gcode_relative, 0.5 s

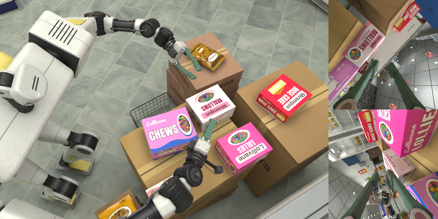R 765 237 681, 15 96 -25, -21 -21 -95, 26. L 647 478 684, 77 -63 -6, 37 37 85, 32. Camera 747 -254 1582, -17 49 -86, 96 28 -3

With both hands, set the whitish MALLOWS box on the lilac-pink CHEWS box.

T1 G91 G1 X4.9 Y9.5 Z-19.3 A0.1 B0.1 C0.1 S25.6
T2 G91 G1 X7.9 Y-6.9 Z-23.2 A-0.1 B-0.5 C-0.5 S29.0
